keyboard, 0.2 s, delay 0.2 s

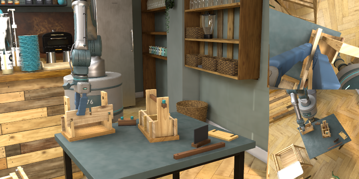R -257 370 1352, -9 99 -5, -48 0 88, 8. Base. Camera 481, -1 19 98, 100 3 0

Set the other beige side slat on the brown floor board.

> f4 w1 x8
